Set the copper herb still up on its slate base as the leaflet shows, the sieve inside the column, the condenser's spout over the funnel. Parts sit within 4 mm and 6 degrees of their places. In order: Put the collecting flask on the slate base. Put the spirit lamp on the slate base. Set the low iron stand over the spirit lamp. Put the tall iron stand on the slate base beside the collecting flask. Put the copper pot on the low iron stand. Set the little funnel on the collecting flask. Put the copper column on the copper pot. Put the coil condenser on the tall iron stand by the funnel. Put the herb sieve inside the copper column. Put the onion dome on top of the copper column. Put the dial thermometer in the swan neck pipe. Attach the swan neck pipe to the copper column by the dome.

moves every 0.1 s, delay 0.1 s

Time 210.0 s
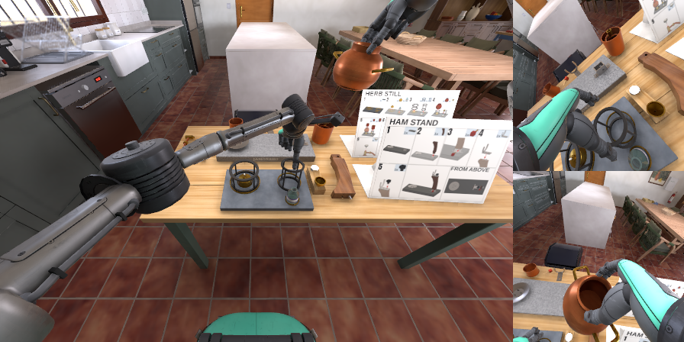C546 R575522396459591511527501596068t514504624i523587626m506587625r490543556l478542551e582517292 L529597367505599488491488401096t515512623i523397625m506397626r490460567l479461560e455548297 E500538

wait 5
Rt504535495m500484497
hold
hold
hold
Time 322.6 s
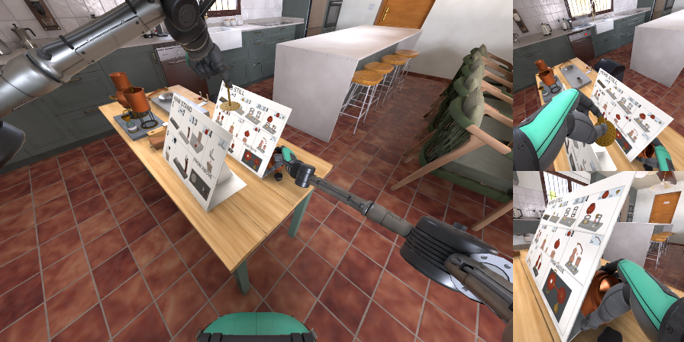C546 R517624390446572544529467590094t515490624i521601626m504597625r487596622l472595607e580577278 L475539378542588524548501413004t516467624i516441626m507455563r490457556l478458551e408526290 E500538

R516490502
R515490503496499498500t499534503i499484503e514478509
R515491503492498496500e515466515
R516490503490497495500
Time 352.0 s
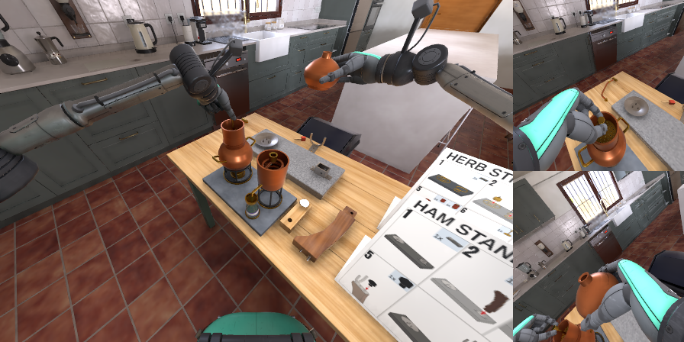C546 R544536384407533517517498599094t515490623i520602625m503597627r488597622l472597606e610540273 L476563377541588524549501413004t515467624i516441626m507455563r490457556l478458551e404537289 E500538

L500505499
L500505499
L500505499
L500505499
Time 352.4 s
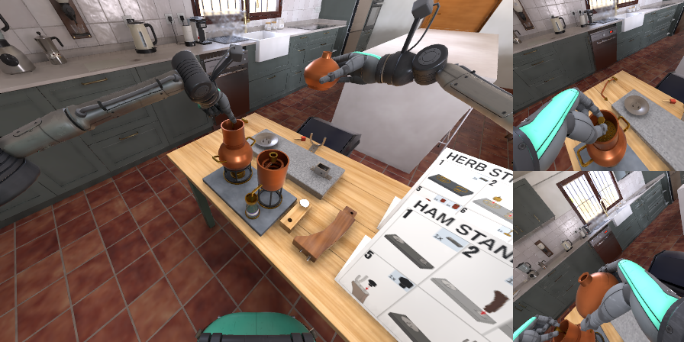C546 R544536384407533517517498599094t515490624i520602625m503597627r488597622l472597606e610540273 L476565377541588524549501413004t515467624i516441626m507455563r490457556l478458551e404538288 E500538

L500505499
Rt499525504 L500504499
L500503499
L500503500
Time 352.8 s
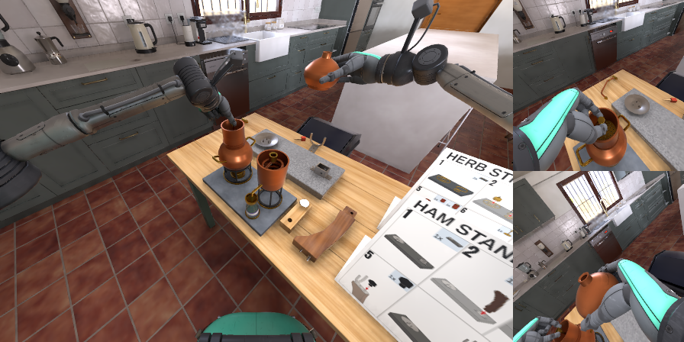C546 R544536384407533517517498599095t514490623i520602625m503597627r488597622l472597606e610540273 L476567377541588524549501413004t515467624i516441626m507455563r490457556l478458551e404539288 E500538

L500503500
hold
L500501499499501500500
L500499499500500500500
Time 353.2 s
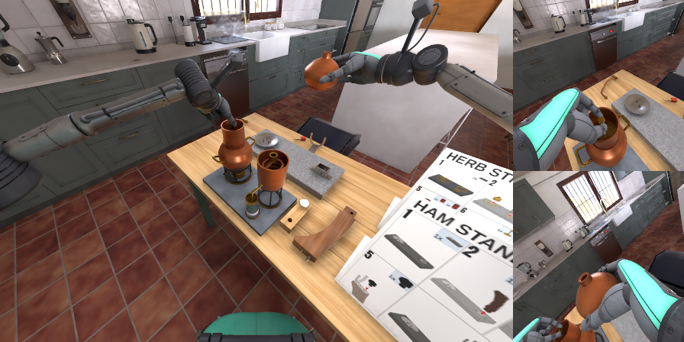C546 R544535384407533517517498599095t514490623i520602625m503597627r488597622l472597606e610540273 L476568377541588524549501413004t516467624i516441626m507455563r490457556l478458551e404539288 E500538

hold
L500499500500500500500
hold
hold
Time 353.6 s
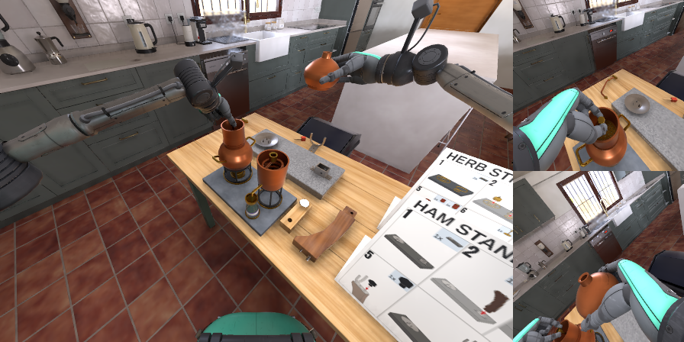C546 R544536384407533516517498599095t514490623i520602625m503597627r488597622l472597606e610540273 L476568377541588524549501413004t516467624i516441626m507455563r490457556l478458551e404539288 E500538

hold
L500500499t500492498i501507498
Lt500499500i500501500
Lt500501500i500499500
Lt500502500i500499500
Lt500502500i500498500
Lt500503500i500498500
Lt500507500i499492500m500501503r500502502l500501502
Lt500507500i499491500m500502504r500501504l500501503
Lm500501507r500502507l501502505
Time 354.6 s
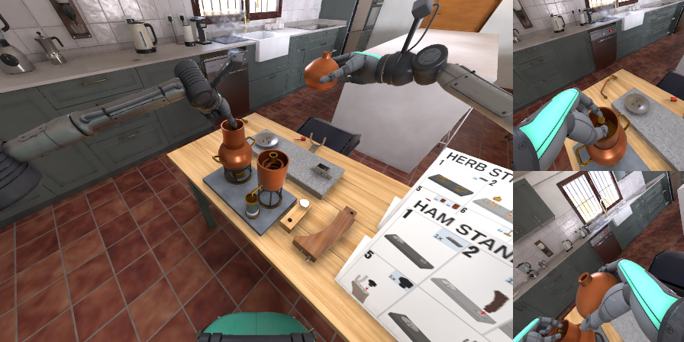C546 R544536384407533517517498599095t514490623i520602625m503597627r488597622l472597606e610540273 L476569377541588524549501413011t515471625i516436626m507455564r490457556l478458551e404539288 E500538

Ll501501503
Rt498525504 Lr500500504l501502504
Li500501499m500500502r500500502
Lm500500502r500500502l500501503
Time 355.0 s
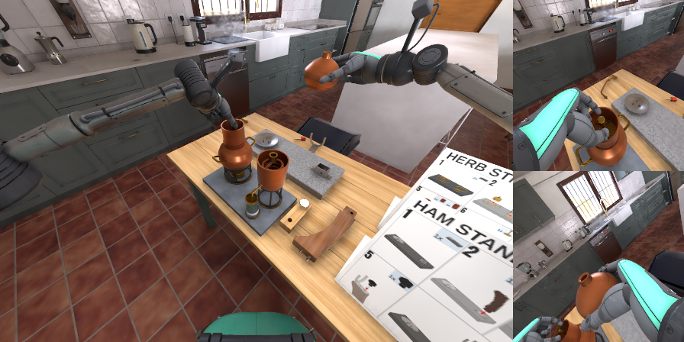C546 R544535384407533517517498599095t514490623i520602626m503597627r488597622l472597606e610540273 L476568377541588524549501413019t515476624i515429626m507457570r490459563l479460556e404539288 E500538

Lm500500502
Lm500500502r500500502
Lm500500502r500501501
Rt501525504
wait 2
R493489499500497500500 L500484500
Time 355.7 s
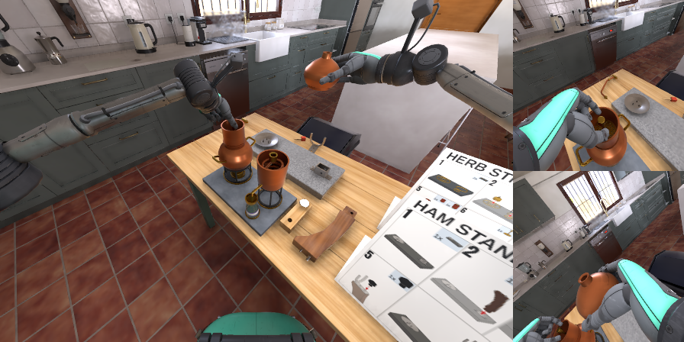C546 R544535384407533517517498599094t513490623i520602626m503597627r488597622l472597606e610540273 L476568377541588524549501413018t515476625i515430625m507457574r490460566l478461559e404539288 E500538

R484481499500494499500 L497470498
R469490497500492499500 L485471491499500501500
R458507496500491499500 L470482483498500502500
R452517496500490499500 L460495477
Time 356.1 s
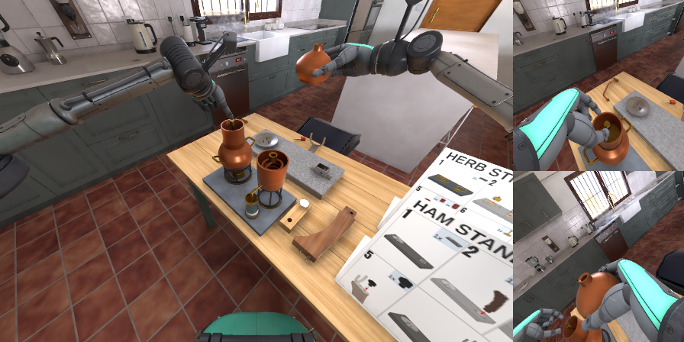C546 R534532383406534508508499600094t513490623i520602626m503597627r488597622l472597606e606539277 L472559374540589523549501413018t515476625i515430625m507457574r490460566l478461559e402536287 E500538

R453517497500490499500e480508517 L457504475498500501500e465499470
R453518496500490499500e479507517 L459509475498500502500
R454518495500490499500e477508517 L464507478
R454519496500490499500t502525504e474509517 L472506482498501501500
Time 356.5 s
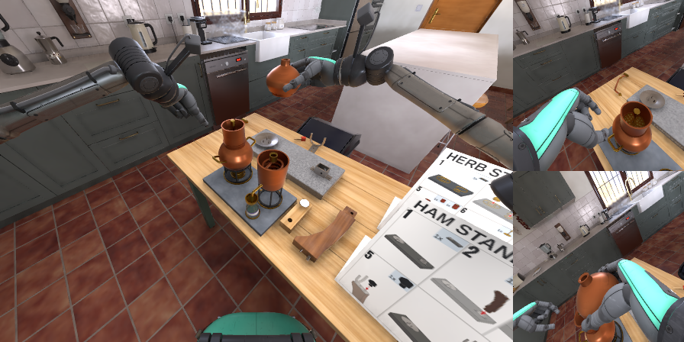C546 R514540381407535493492499600094t513490623i520602626m503597627r488597622l472597606e598543284 L455560364538590522549500413018t515476625i515430625m507457574r490460566l478461559e389536276 E500538

R454518496500490500500e471508518 L479504487
R453519496500490499500 L489503493499500501500
R454518496500490499500 L496501498
R458516497500491499500
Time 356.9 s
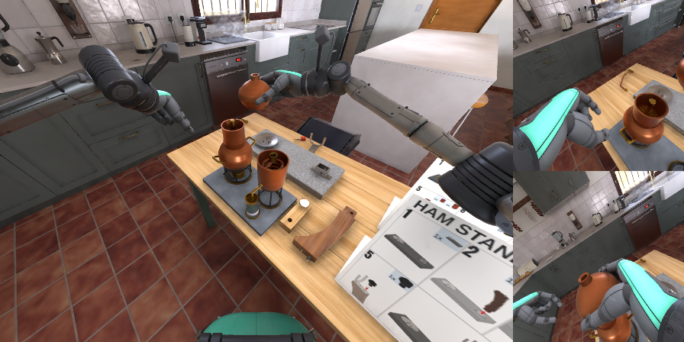C546 R494548379409537479477499597094t514490623i520602626m503597627r488597622l472597606e586547291 L447562359537590520548500413018t515476625i515430625m507457574r490460566l478461559e382536268 E500538

R463515497500492499500
R470511497500494500500
R478508497500496500500 L500499499
R488504498
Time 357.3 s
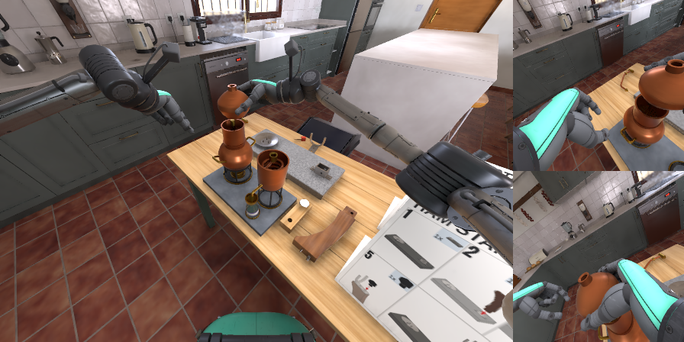C546 R480554377412537469466499594094t514490623i520602626m503597627r488597622l472597606e572549296 L447562359537591520549500413018t515476625i515430625m507457574r490460566l478461559e382536268 E500538

Rt499525504
hold
hold
hold
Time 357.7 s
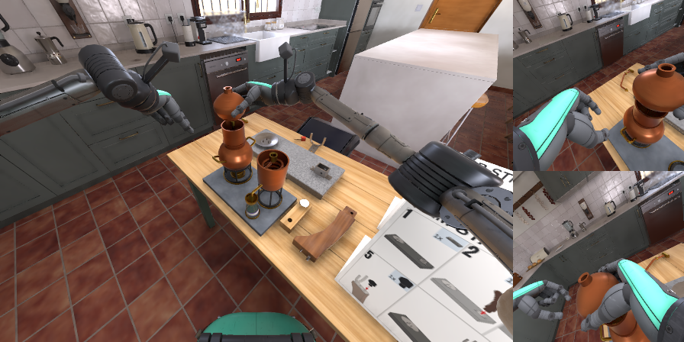C546 R478555377413537468466499594095t514490623i520602626m503597627r488597622l472597606e570550296 L447562359537591520548500413018t515476625i515430625m507457574r490460566l478461559e382536268 E500538

R501506501
R502514501501500501500
R502515501
R501511500
R500505499
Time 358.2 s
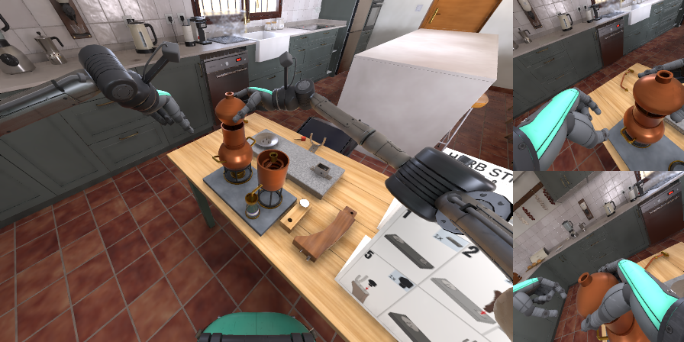C546 R478560377412537469466498594095t514490623i520602626m503597627r488597622l472597606e569553296 L447562359537591520548500413018t515476625i515430625m507457574r490460566l478461559e382536268 E500538

hold
hold
hold
hold
R500501500500499501500
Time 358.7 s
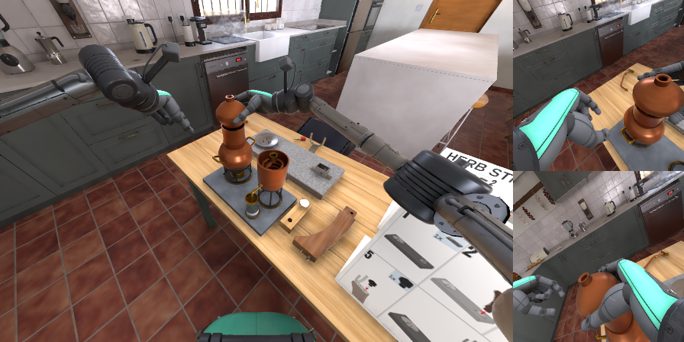C546 R478561377412537469466498594095t514490623i520602626m503597627r488597622l472597606e569554295 L447562359537591520548500413018t515476625i515430625m507457574r490460566l478461559e382536268 E500538

R499502499
R499503499500500501500
R500503500
R501503500e501499500
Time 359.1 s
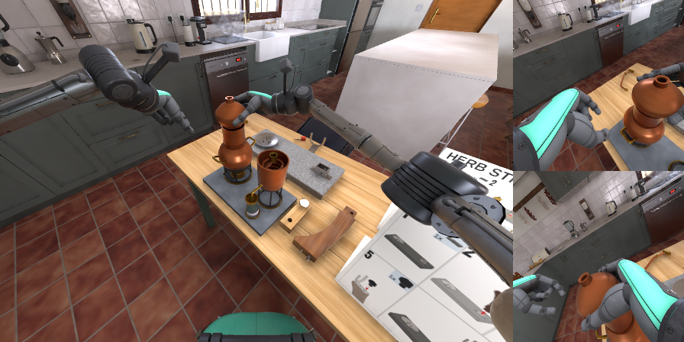C546 R478562377412536468465498594095t514490623i520602626m503597627r488597622l472597606e568554295 L447562359537591520548500413018t515476625i515430625m507457574r490460566l478461559e382536268 E500538

R501502500e501498500
R501502500e501499500
R500503499
R500504499
